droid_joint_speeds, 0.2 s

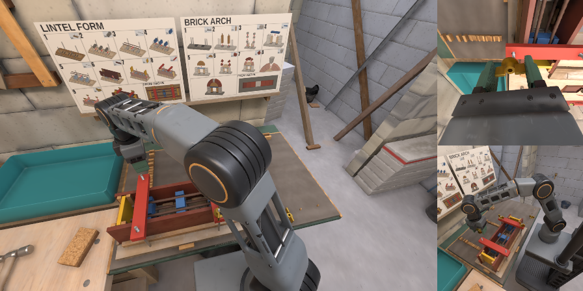R joints -40 24 81 0 76 -62, 439 315 246, 0 -1 -100, -98 -21 0, 51. Torso joints 525. Base. Head -12 44. Camera 20 150 677, 70 -15 -69, -21 -98 0

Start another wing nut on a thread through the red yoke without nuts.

[-0.13, 0.08, -0.05, 0.04, -0.03, -0.11, 0.56, 0.000, 0.000, 0.000, 0.00, 0.00, 0.00]
